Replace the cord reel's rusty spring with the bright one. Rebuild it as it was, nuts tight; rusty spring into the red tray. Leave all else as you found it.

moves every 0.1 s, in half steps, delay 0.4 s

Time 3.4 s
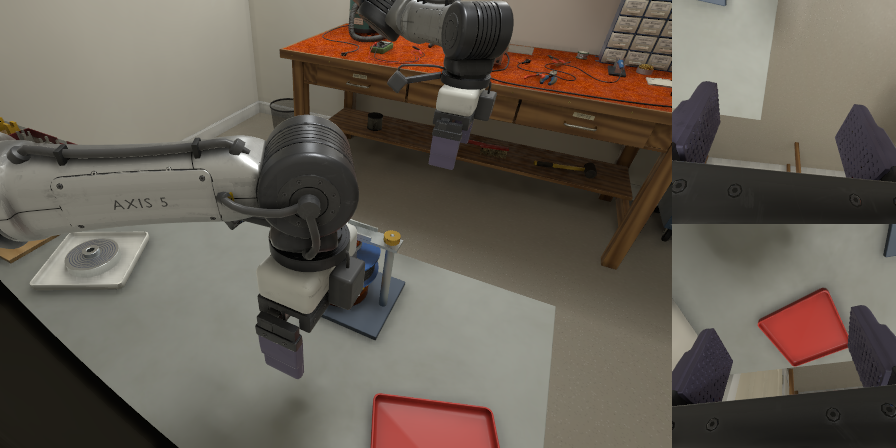C538 R500587315500600500545500589094e418540316 L553577397500600500545500589094e532536476

hold
R500502500 L500502500
Re500494504 Le498494500
Re500486506 Le494486498
Re501478508 Le492480499
Re501476508 Le492478499
Re501478508 Le492478499
R500500500e500482506 L500498500e494482498
R500498500e500486504 Le496486498
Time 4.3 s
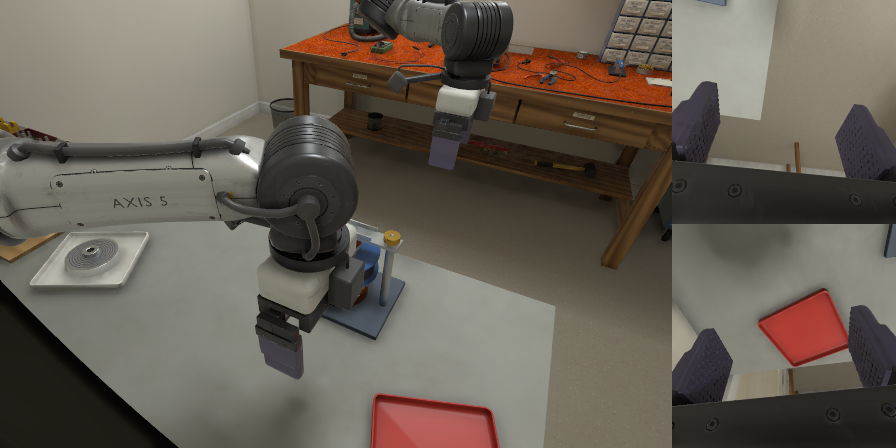C538 R500587315500600500545500589094e418539316 L553577398500600500545500589094e531535476

hold
hold
hold
hold
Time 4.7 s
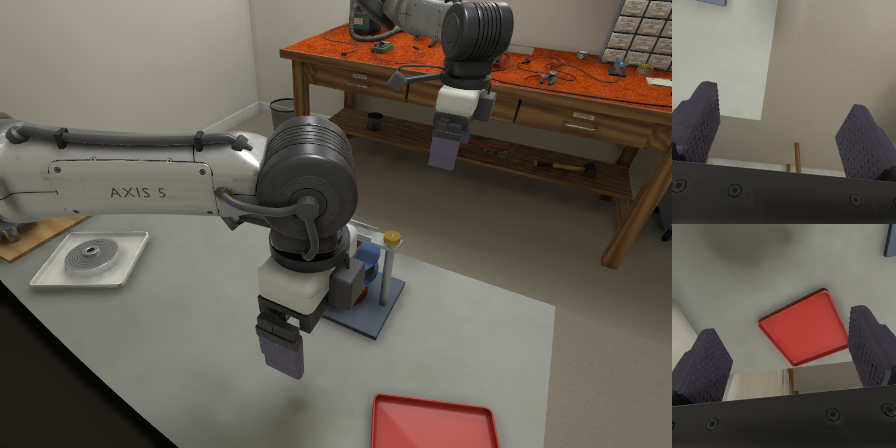C538 R500587315500600500545500589094e419534318 L553577397500600500545500589094e530530476

hold
R503494518500500500476 L495502516500506500476
R505488540 L489502537500512500500
R509484566500498500500 L482506559500520500500
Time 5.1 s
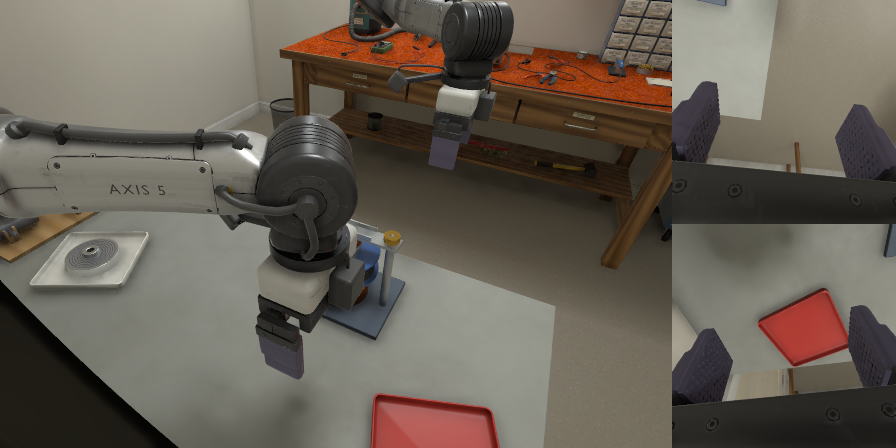C538 R500587315500600500545500589094e419534318 L553577397500600500545500589094e529530476

R508480578 L475506572500526500500
R505476594500496500500 L464508585500530500500
R498476608 L455510596500534500500
R491478617502496500500 L445512596500536502500
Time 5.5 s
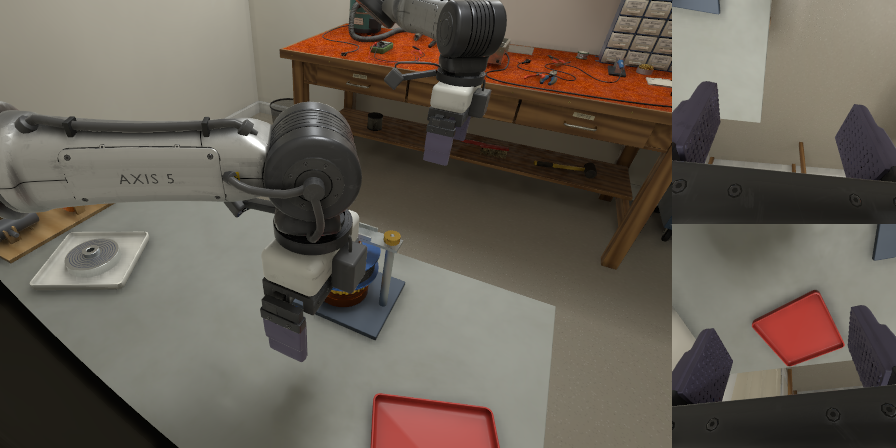C538 R501586321500600500545500590094e419534319 L551577402500600500550500587093e530530480

R483480616 L439510593502538502500
R474482612500496500500 L430510586502538500500
R466488611500496502500 L424512582500538500500e486492583
R454492608 L415512573500538502500
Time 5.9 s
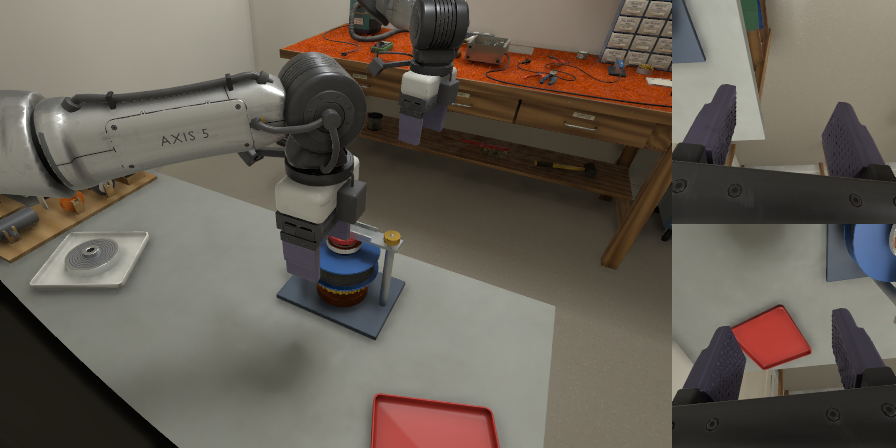C538 R501581341500600500543500590070e421538322 L543579420501600499568500573070e530533498

R448496604500498500500e497518518 L411512565500538502500
R437500599500496500500e496506506 L404512555500536500500
R433504593e500498498 L399512550500536500500
R424508588502496502500e492508507 L397512542500538502500
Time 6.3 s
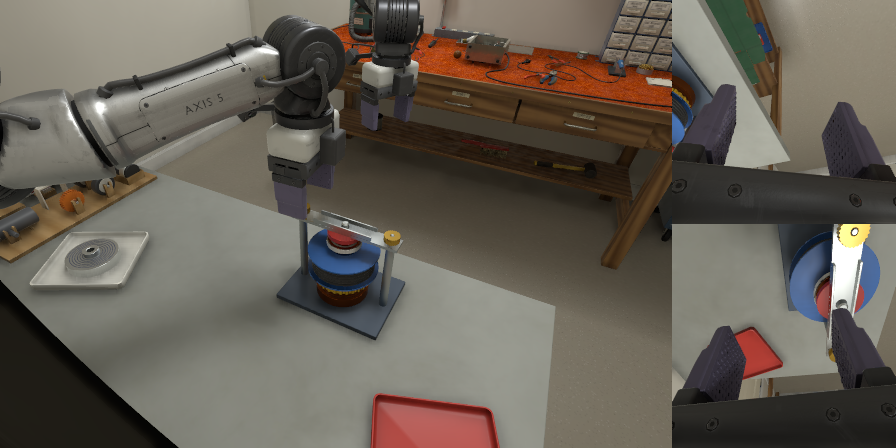C538 R495577364500600500540500592070e422543328 L528581438501600500585500552070e527532518

R418510582 L394512534502538502500
R414514579500496500500 L392510526502536500500
R409516575500496500500 L389510520500536500500
R407518573 L391510518500538500500
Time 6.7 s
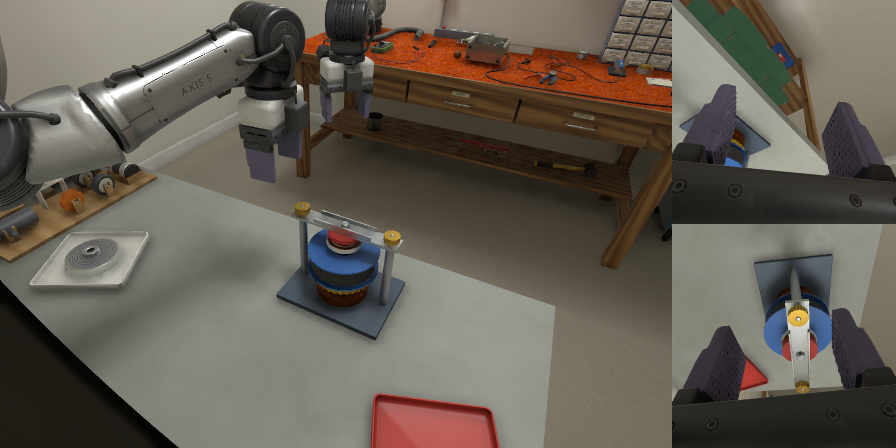C538 R482577385501600499538500592070e422546331 L508584449501600499596500527070e523532529

R407518571500496502500 L391510518500538502500
R407520569e461528537 L389510518500538502500
R409518569500496500500e461526539 L391510518500536500500
R413518565e459526541 L397510516500534500500
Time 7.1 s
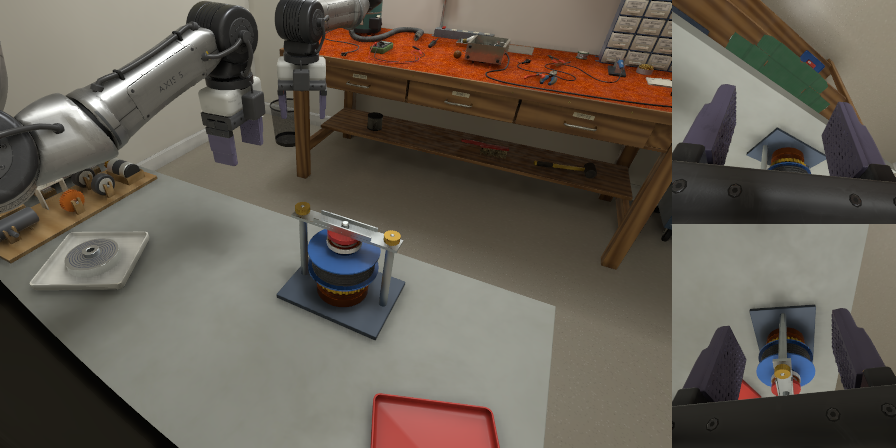C538 R463580401501600500536500593070e416552336 L485586454501600500600499501070e517537530

R420516560502496500500e461524541 L407510515500532500500
R441512547e470516530 L431508511500524500500
R462506529e482510521 L456504507500514500500
R483502513e493504511 L482502503
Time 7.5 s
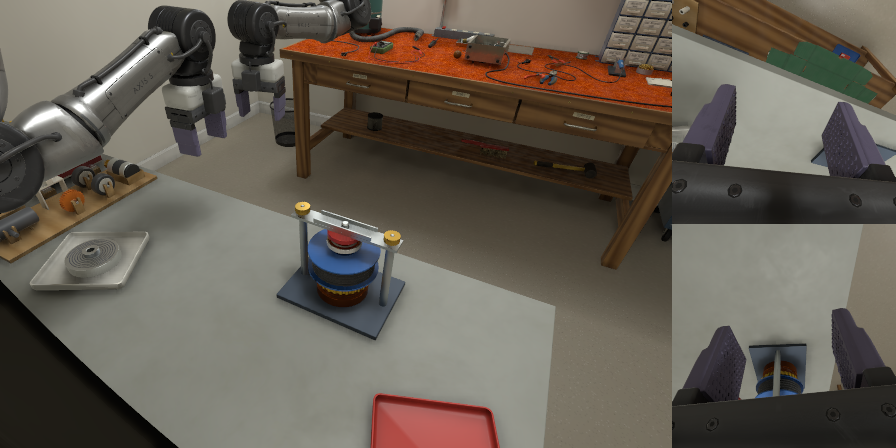C538 R444584415501600499534500594070e408558344 L463588458500600500597500474070e510546526

Re498502504 L494500500502502502500
hold
L502500498500500500500
hold
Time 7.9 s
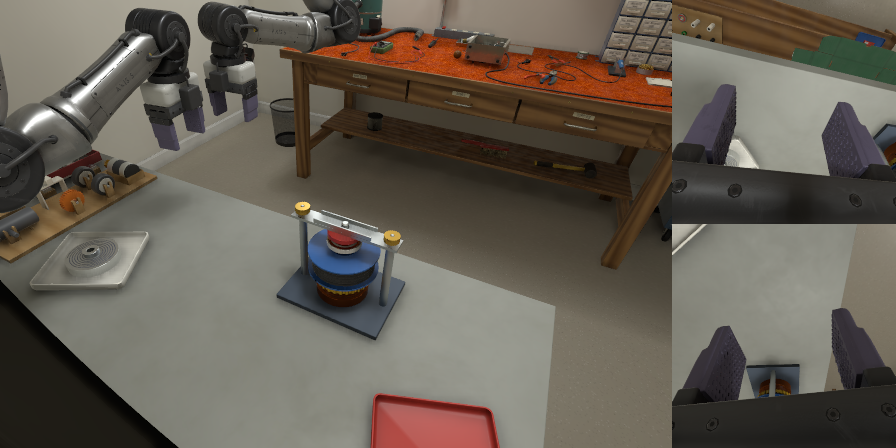C538 R433586423501600500532500595070e401562351 L450589460500600499592499460070e504552521

hold
L500500500
B501500497
B503500492
B505500485
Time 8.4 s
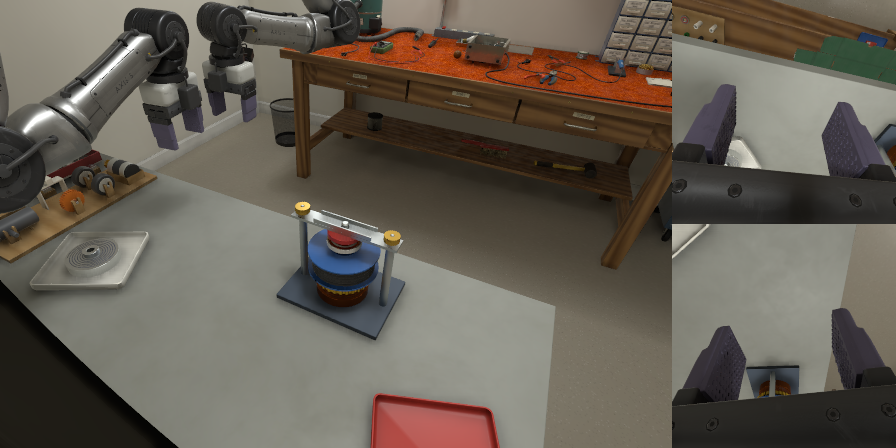C538 R432586424500600500532500595070e401562351 L449589460500600500591500460070e504553520

B507500478
B509500472
B512500466
B514501460
B516502455
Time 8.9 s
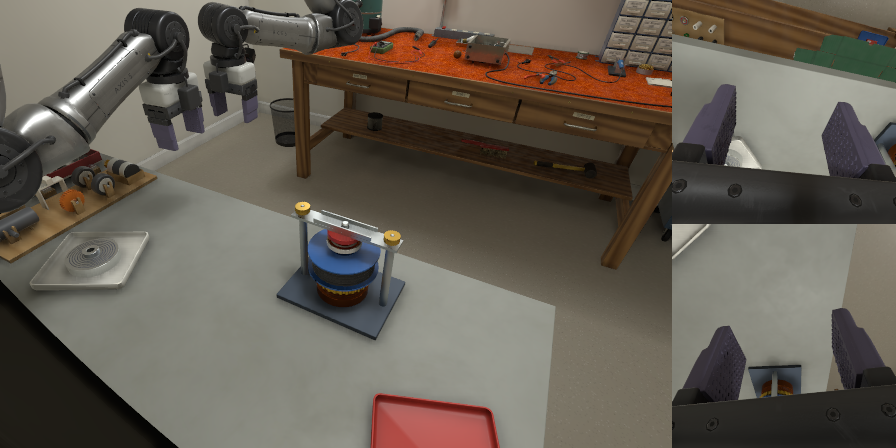C538 R433586423500600500534500594070e400562351 L451589459500600500591500458070e506553518

B519502450
B522503444
B524505439
B527506434
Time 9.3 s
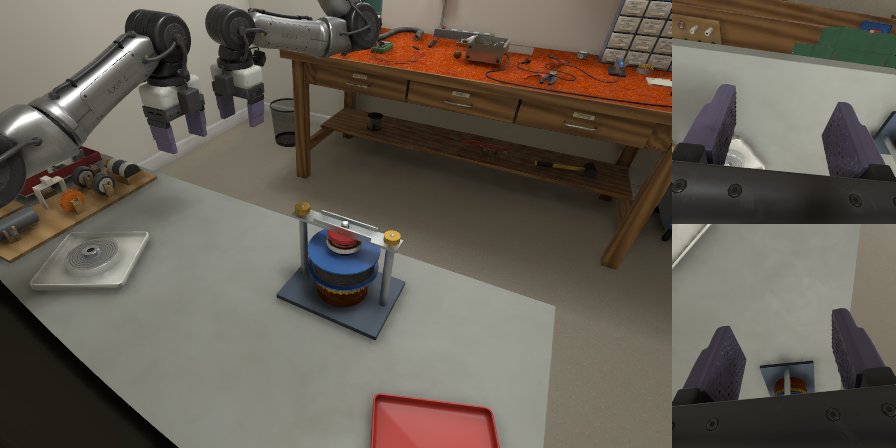C538 R435586420500600500543500590070e395562351 L456589454500600500586500449070e517553507

B529507430
B531510426
B533513423
B535516420
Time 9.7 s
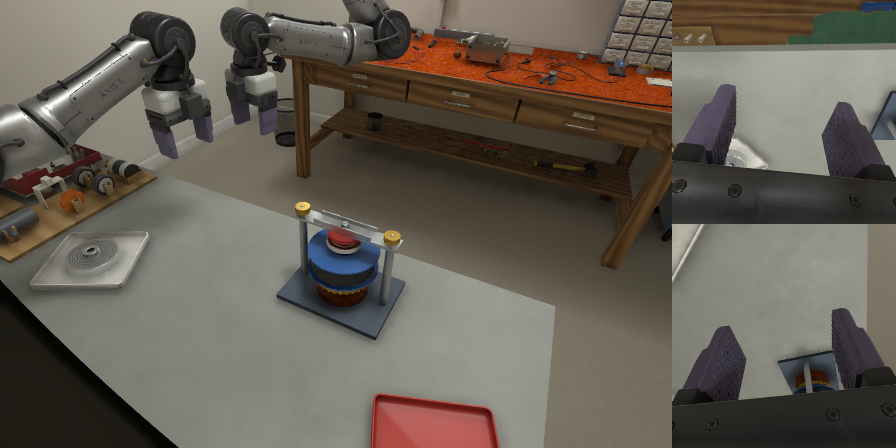C538 R438586414500600500557500582070e388562353 L465589445500600500577500436070e533553488

B535519417
B536522415
B536524413
B535527412
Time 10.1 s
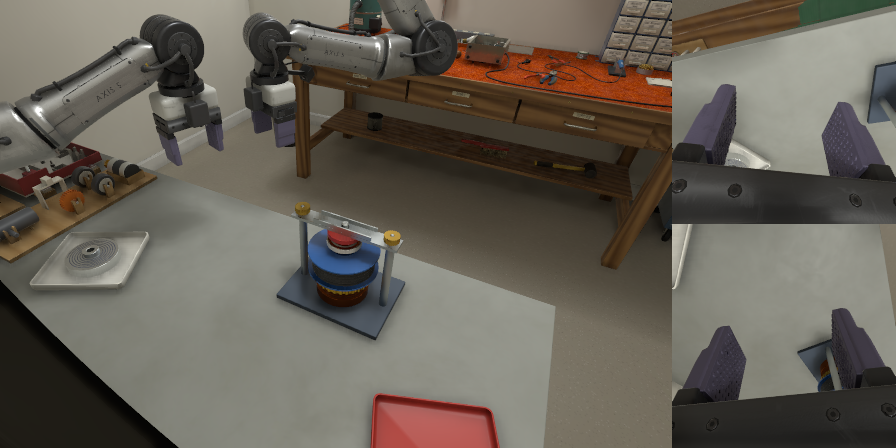C538 R444586408500600500573499568070e383562358 L476589432500600500562500422070e553553460

B534530411
B532533411
B530535411
B527536411
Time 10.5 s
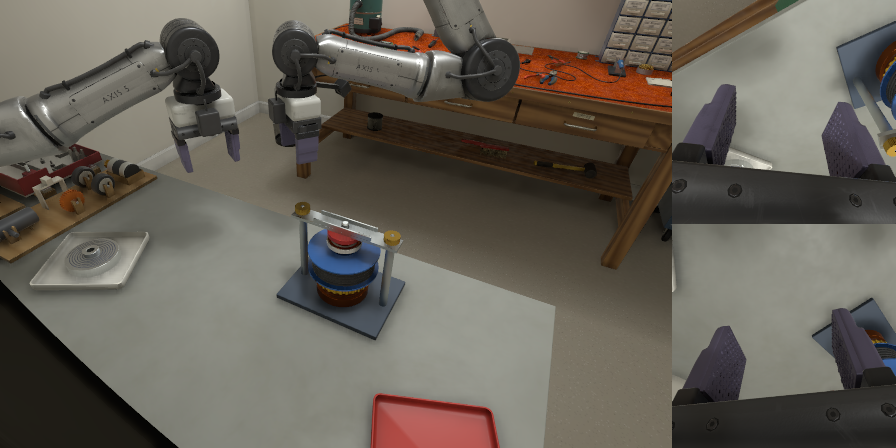C538 R453586400500600500587500549070e381562368 L490589416500600500541500409070e571553425

B525537412
B522537414
B518537416
B514536418
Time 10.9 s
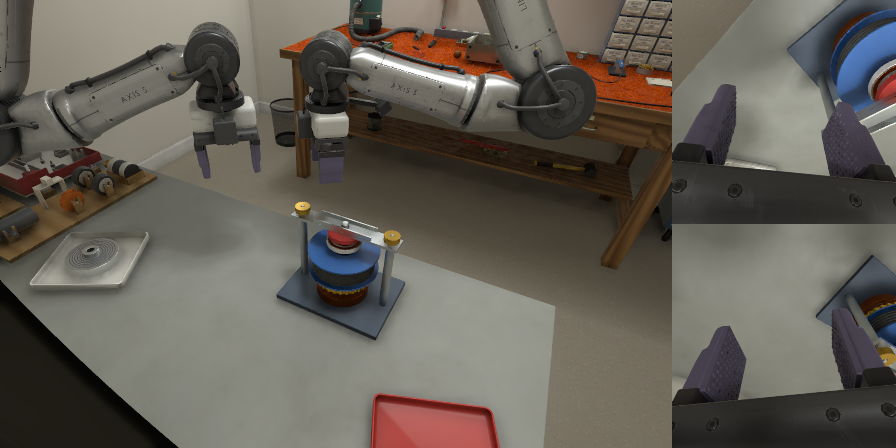C538 R464586395501600500597499525070e386562381 L503589400500600500516500401070e583553388

B512535420
B510534424
B507532428
B505529431
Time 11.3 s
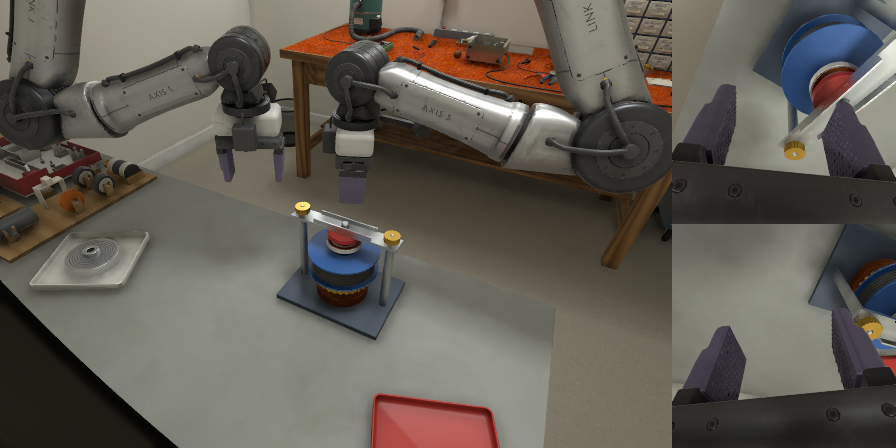C538 R474586390500600500600500500070e395562397 L514589386500600500491500400070e588553354

B503526435
B501524440
B500522446
B500519451
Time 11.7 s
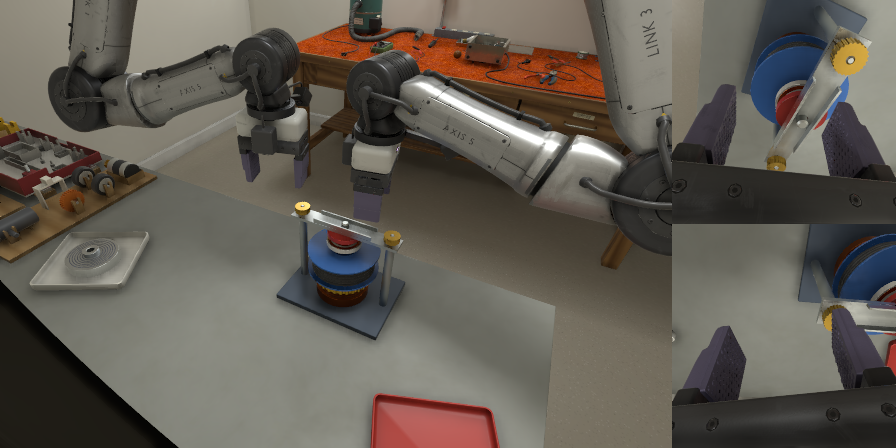C538 R483586388500600500597499478070e408562412 L521589375500600500469500405070e587553327

B499516456
B498513462
B498511468
B499508474
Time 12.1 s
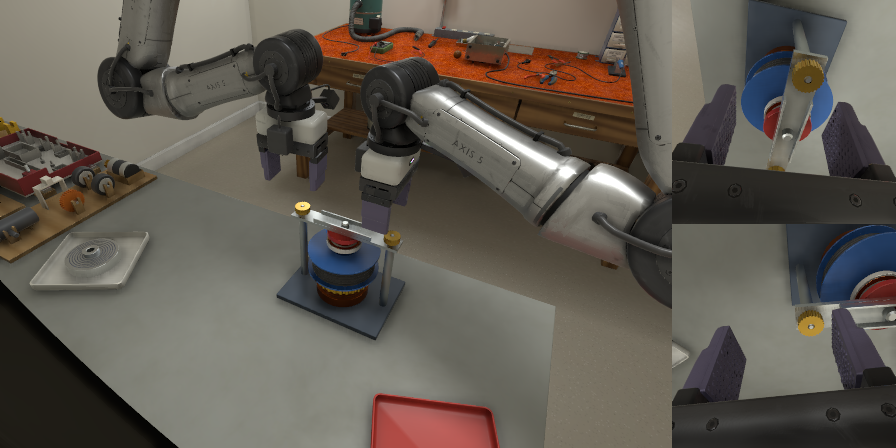C538 R490586388500600500592500461070e420562425 L525589369500600500453500412070e581553310

B499506480
B499504487
B500503493
hold
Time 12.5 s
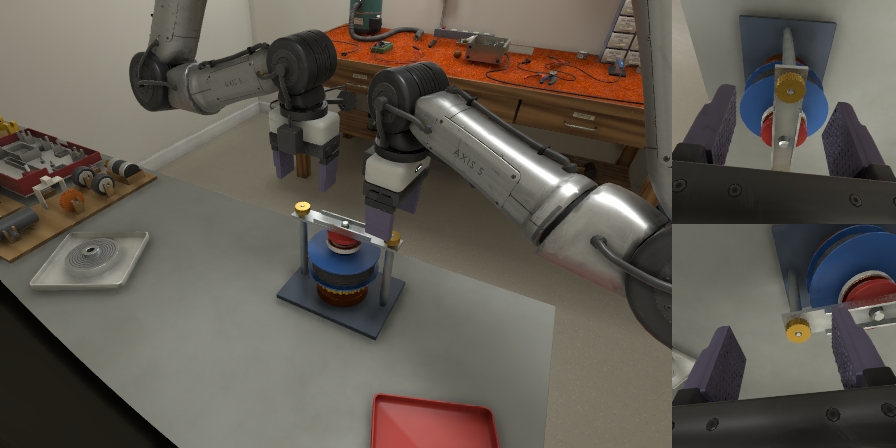C538 R494586388500600500587500450070e429562433 L527589365500600500443500418070e576553300

hold
hold
hold
R500500498500500500466 L500500500500500500466
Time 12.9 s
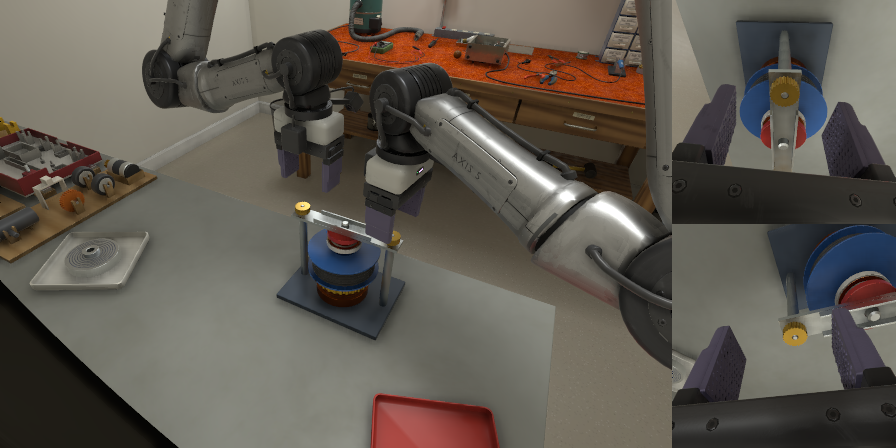C538 R496586389500600500585500447070e432562436 L527589364500600500440500420070e573553297

R498504496500504500500 L500504500500502500500
R495508490500508500500 L500508500500506500500
R493516481500516500500 L502514498500512500500
R490524471500522500500 L502518500500516500500
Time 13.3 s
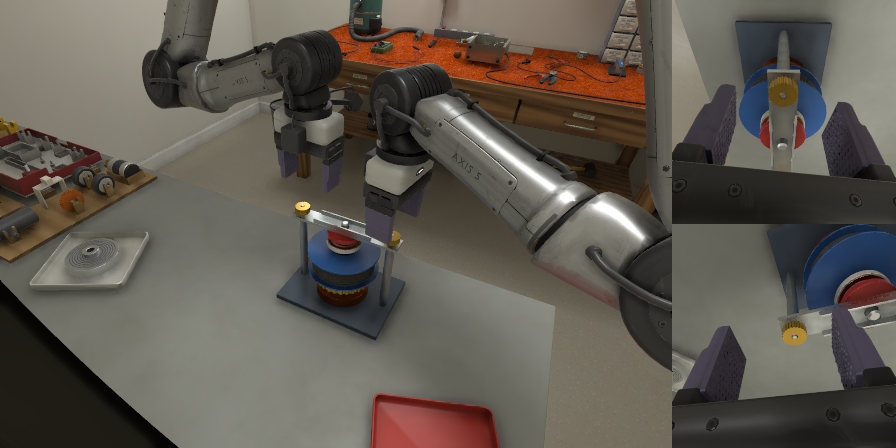C538 R495586388500600500585500447070e432562436 L527589364500600500440500420070e573553297

R490530471500524500500 L502522500500518500500
R490532477500524500500 L500522500500518500500
R495528486500518500500 L500516500500514500500
R498520496500516500500 L500510500500514500500
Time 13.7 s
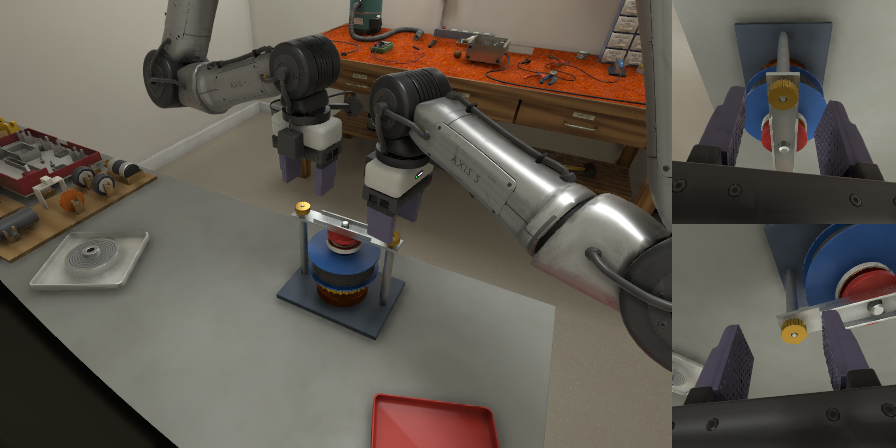C538 R494588386500600500581500442052e433562436 L527591364500600500436500423052e573553296

R500510500500538500500 L500506500500536500500
R500502500500564500500e534508531 L500502500500564500500
R500500500500578500500 L500500500500590500500
R498500500500574500500 L500498500500606500500e417470462
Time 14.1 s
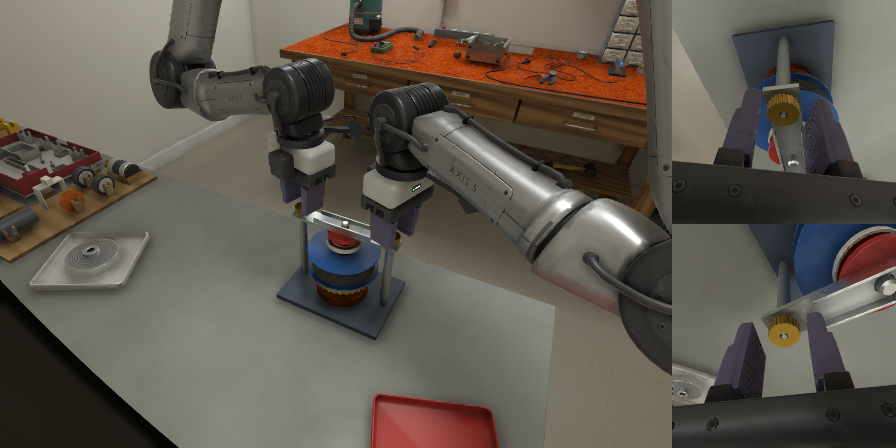C538 R493594381500600500571500429036e435563437 L527595363500600500428500431036e572552295

R500500502500548500500 L500500500500614500500
L498500498500616500500
L500500498500616498500e428468481
L500500500500614498500e465484493
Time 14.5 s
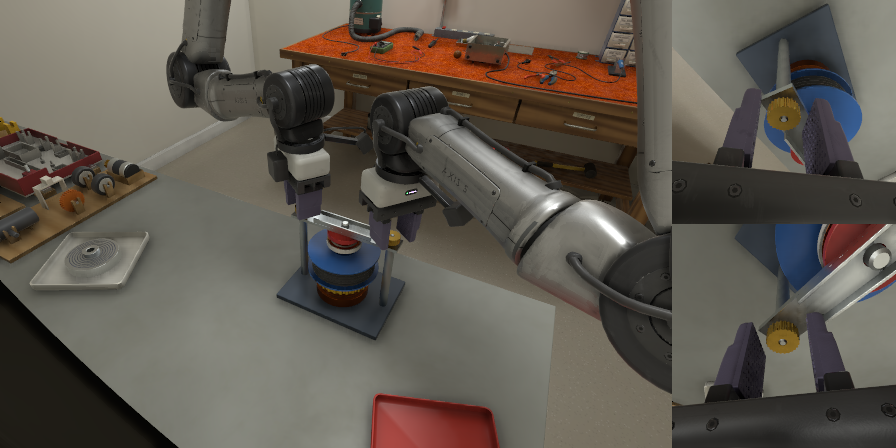C538 R493595381500600500539500408036e441564443 L527596363500600500406500466036e564549291

L502500502500614498500e492496499
L500500500500614500500e494498498
L500498500500602500500e494498498
L500498500500582500500e504502500
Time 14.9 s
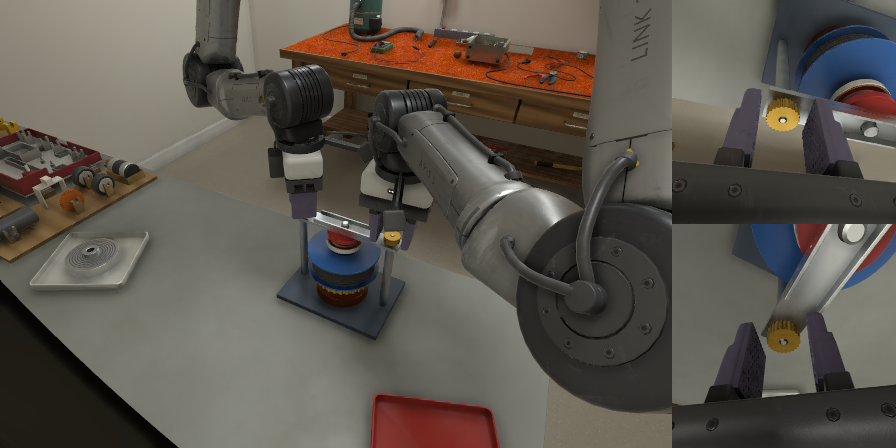C538 R493595381500600500518500402036e445565446 L527596363500600500412500547036e546542284

L500500500500548500500
Le506502500
hold
R500500500500500500464 L502500502500500500464
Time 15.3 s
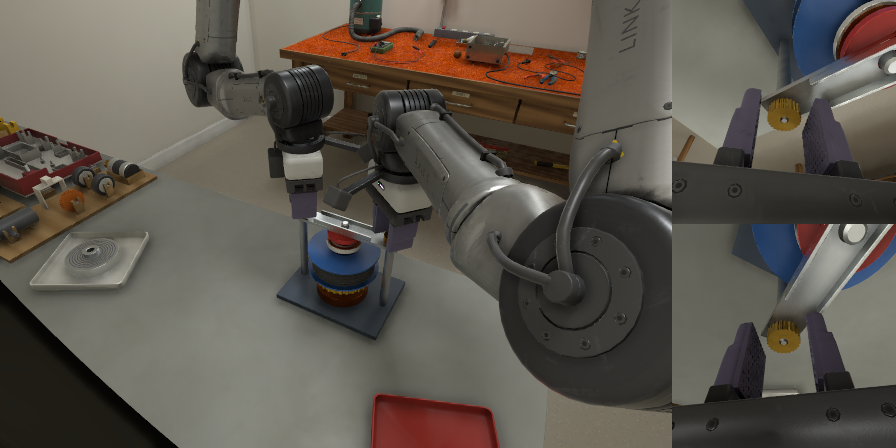C538 R493595381500600500518500402036e445565446 L527596363500600500471500596036e544541284

L500500500
hold
hold
hold
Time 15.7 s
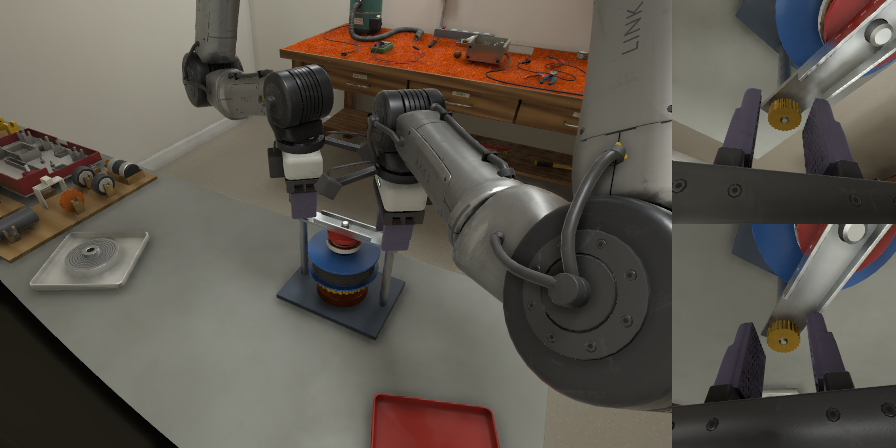C538 R493595381500600500519500402036e445565446 L527596363500600500492500600036e545541284

hold
R500500500500494500500 L500500500500492500500
R500500500500460500500 L500500500500460500500
R500500500500422500500e447490458 L500500500500422500500
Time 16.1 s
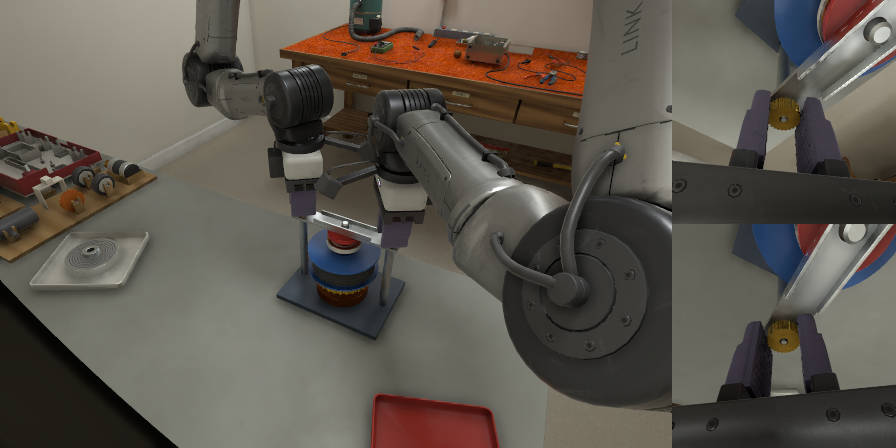C538 R493595381500600500519500402024e445565446 L527596364500600500492500600024e545541284

R500500500500398500500 L500500500500398500500
R500500500500388500500 L500500500500388500500
R500500500500384500500e435478433 L500500500500384500500
R500500500500384500500 L500500500500384500500
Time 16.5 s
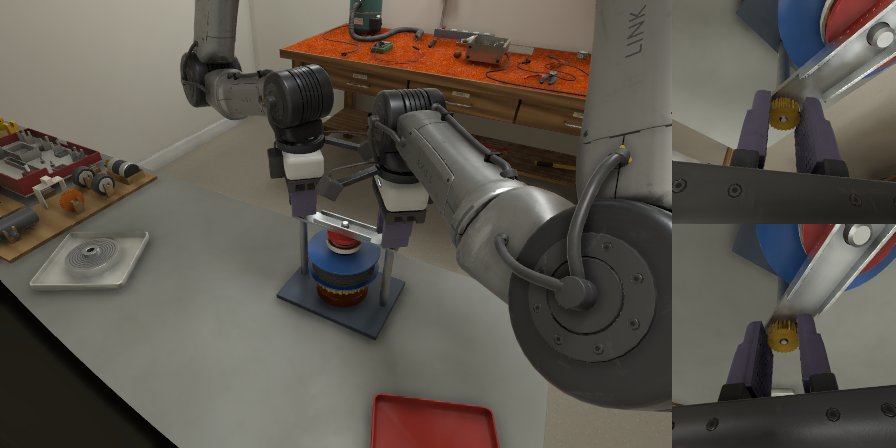C538 R493595381500600500529500404024e443565445 L527596364500600500481500598023e548543285

R500500500500384500500 L500500500500384500500
R500500500500386500500e450470424 L500500500500386500500
R500500500500384500500 L500500500500384500500
R500500500500384500500 L500500500500384500500
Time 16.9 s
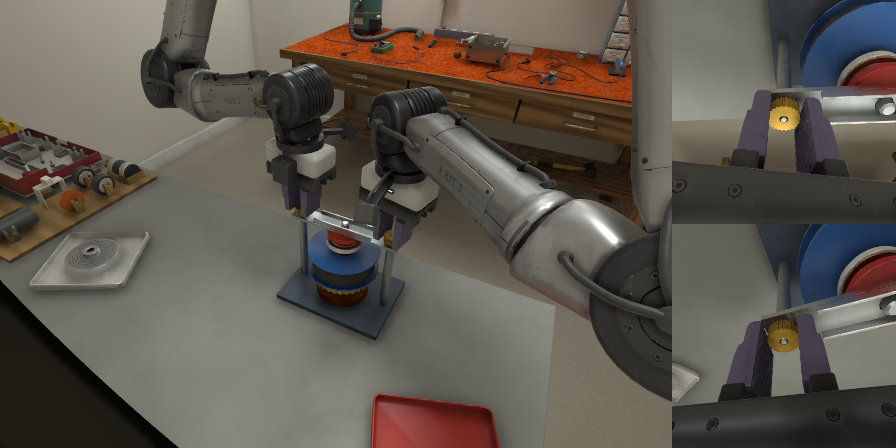C538 R493595381500600500588500452024e430561433 L527596363500600500418500557023e566550291

R500500500500384500500 L498500500500384500500
R500500500500386500500e469458414 L498500500500386500500
R500500500500386500500 L498500500500386500500
R500500500500384500500 L498500500500384500500
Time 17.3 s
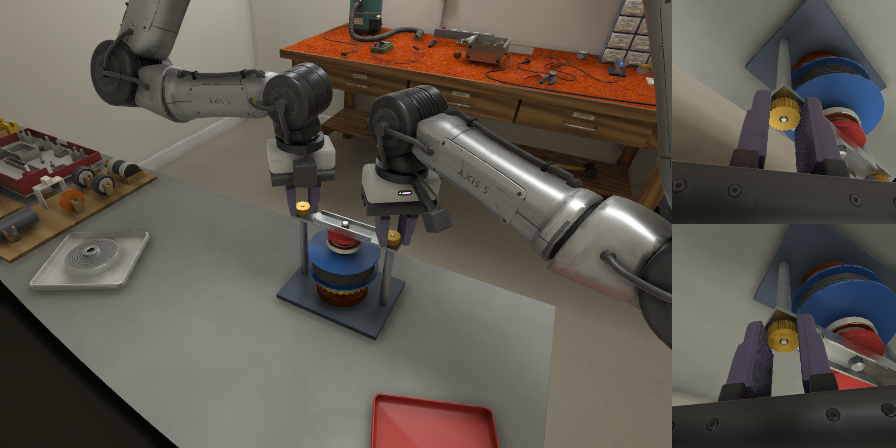C538 R493595381500600500594500533024e419555417 L527596363500600500403500477023e581555302

R500500500500384500500 L498500500500384500500
R500500500500384500500e497444406 L498500500500384500500e540506573
R500500500500384500500 L498500500500384500500
R500500500500384500500e507456431 L498500498500384500500
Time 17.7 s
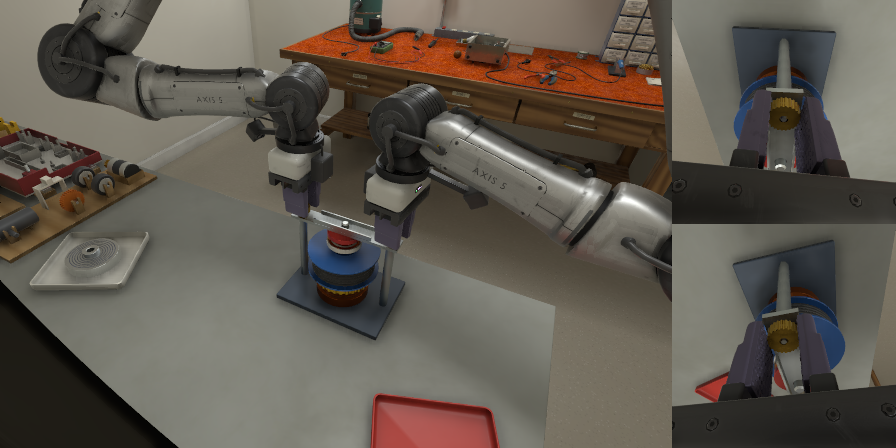C538 R493595381500600500540500592024e413546400 L527596363500600500451500413023e593558315

R500500500500384500500e504484474 L498500498500384500500
R500500500500386500500e502498498 L498500498498384500500
R500500500500386500500e502500498 L498500498498384500500
R500500500500384500500e502496494 L498500498498386500500
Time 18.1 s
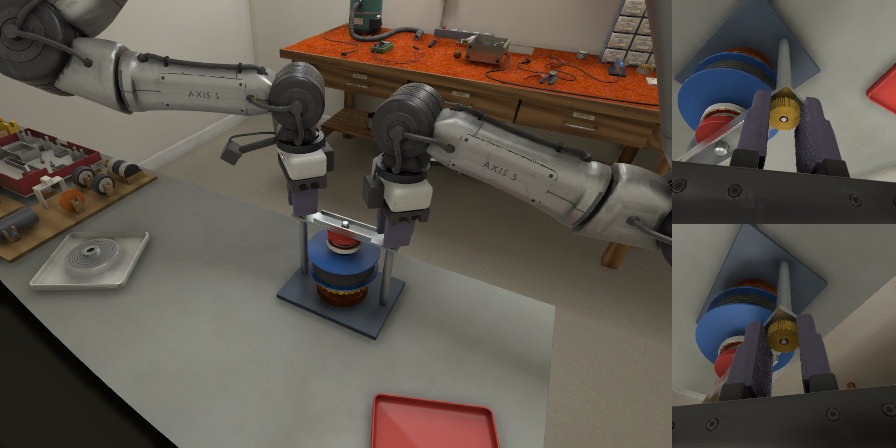C538 R493595381500600500458500591024e412535381 L527596364500600500532500405023e602559331

R500500500500384500500e500502502 L498500498498386500500
R500500500500386500500e500502504 L500500498500386500500
R500500500500390500500e500502502 L500500498500390500500
R500500500500402500500e500502500 L500500498500404500500
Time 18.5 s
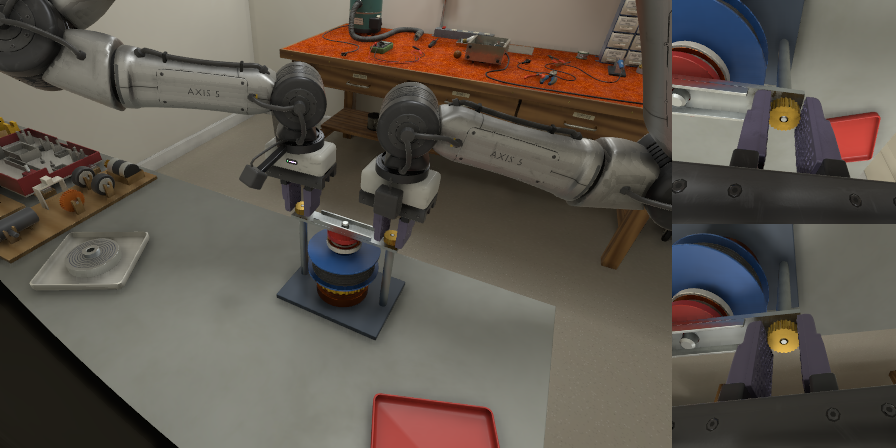C538 R493595382500600500405500530024e413532377 L527596364500600501592500460023e608558352

R500500500500440500500 L500500498498440500500
R500500500500478500500e498502504
hold
hold
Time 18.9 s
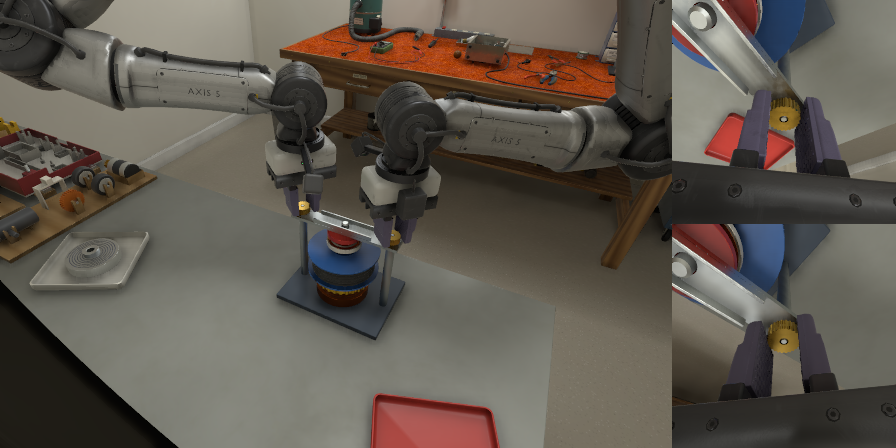C538 R493595382500600500413500451024e413532376 L527595364500600501592500540023e608554375

R500500500500502500510 L500500498500502500510
hold
hold
hold
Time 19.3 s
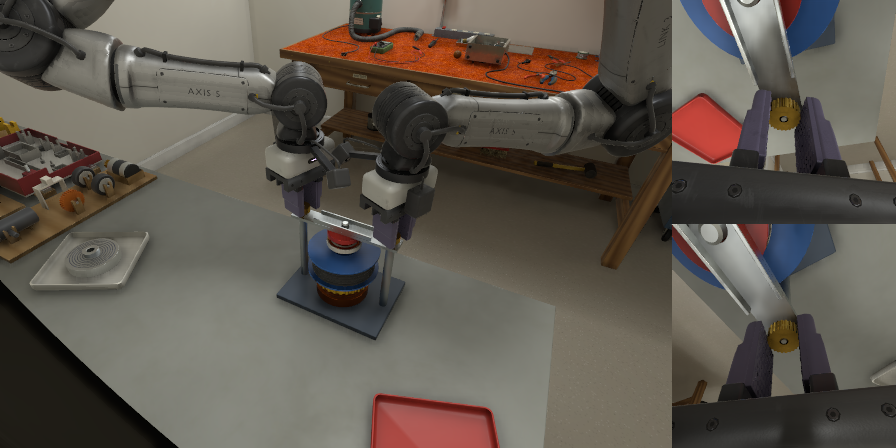C538 R493595381500600500429500429024e413532377 L527595364500600500578500563023e607552383

R500500498500506500500 L500500502500508500500
R500500500500540500500 L500500502500540500500
R502500500500578500500 L498500500500578500500
R502502500498602500500 L498500500500602500500e508528389
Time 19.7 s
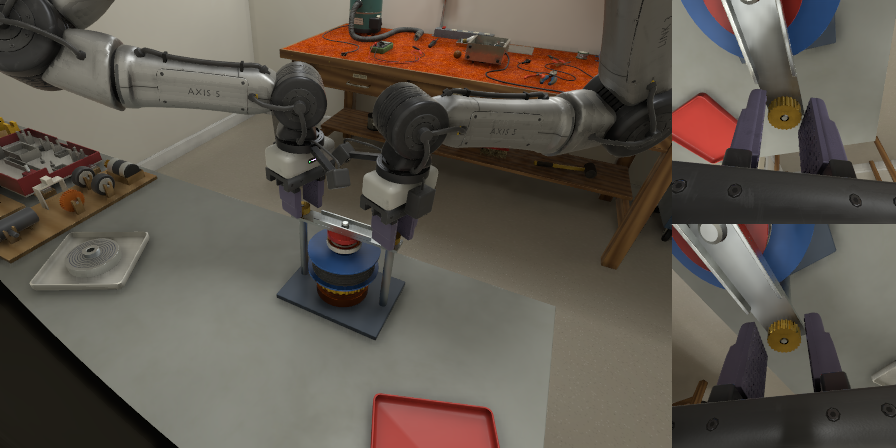C538 R493595382500600500429500430034e413532377 L527596363500600500578500563033e607552383

R500502498498612500500 L500500500500612500500
R500502500500616500500 L502502500500616500500
R500500500500616500500 L500500502502616500500e485514387
R500500500500614500500 L500500500502616498500
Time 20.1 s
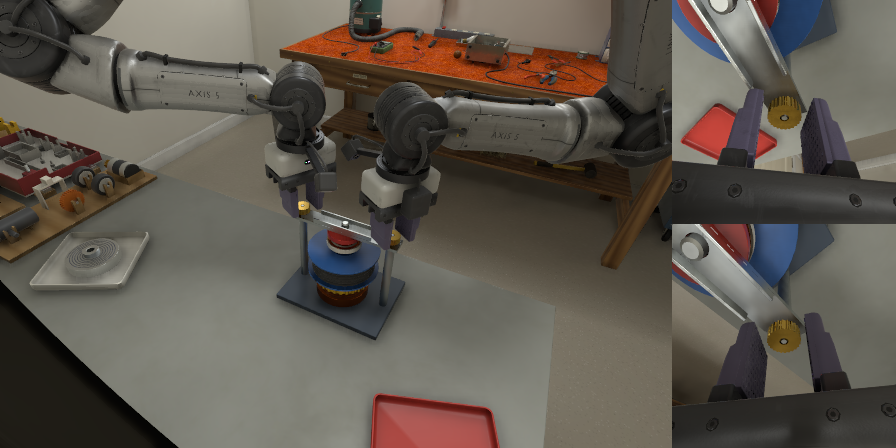C538 R493595382500600501413500452034e412536383 L527595363500600500592500539033e608554375

R498500500500614500500 L500500498500616500500
R500500502500616500500 L500502500500614500500
R500500500500616502500 L500500502500614500500e463500407
R500500500500616502500 L500500500500616498500
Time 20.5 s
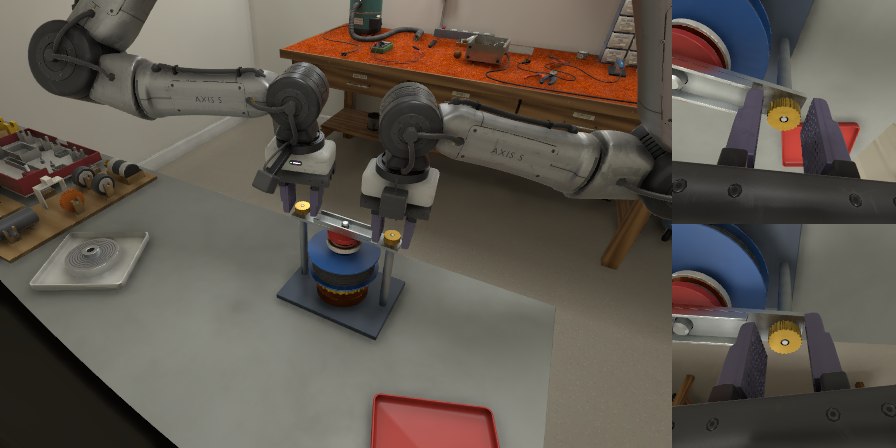C538 R493595381500600500405500531034e413547401 L527596364500600500591500459033e608558351

R500502498498614500500 L500500498502616498500
R500502500498614500500 L500500500502614500500
R500500500500616500500 L500500500502614500500
R500500500500616500500 L500500500500616500500
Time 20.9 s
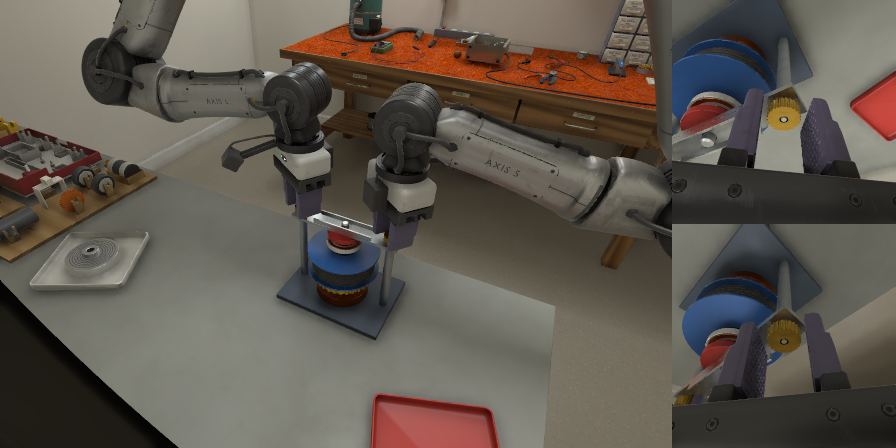C538 R493595381500600501459500591034e420555418 L527596364500600499531500405033e602559331

R502500500500614500500 L498500500500616500500
R502500500500614502500 L498500500500616500500e437484435
R502500500500616502500 L500500500500616500500
R500500500500616500500 L500500500500614500500
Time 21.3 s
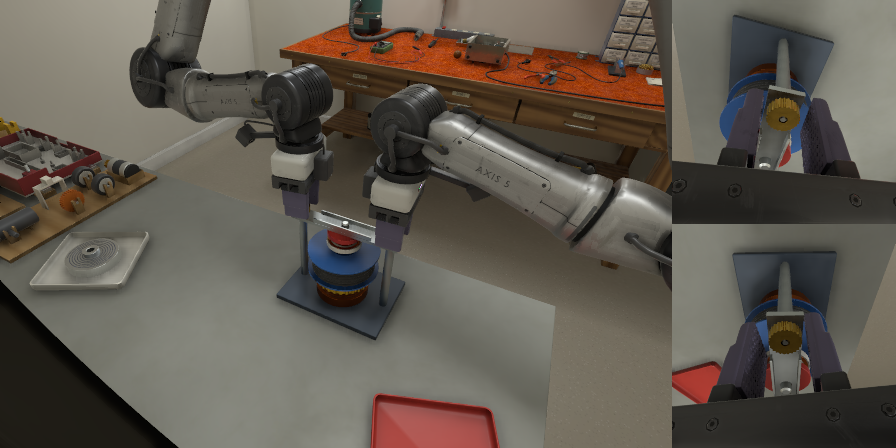C538 R493595381501600500540500592034e430561433 L527596363500600500451500413033e593558315

R500500500498616500500 L500498502500614498500
R500500500500614500500 L500498500500616498500
R500500500500614500500 L500500500502616500500
R500500500500616502500 L500500500502614500500
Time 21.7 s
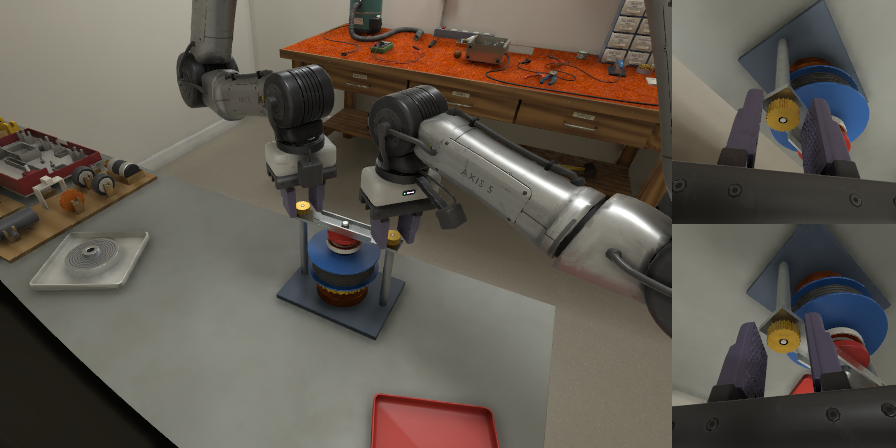C538 R493595381500600500595500532034e445565446 L527596363500600499402499479033e580554301

R500500500500614502500 L498500500500614500500
R502500500500608500500e602484522 L498500500500610500500
R500500500498596500500 L500500500500596498500
R500498500498560502500 L500500500500558498500
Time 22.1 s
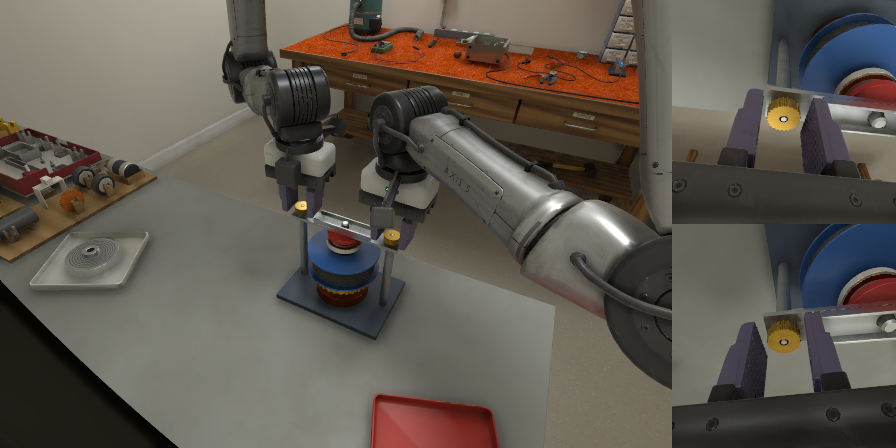C538 R493596381501600500587499451034e465565457 L527596363500600500418500558033e566550291

L500500500500522500500
hold
R500500498500500500467 L500500500500500500467
hold
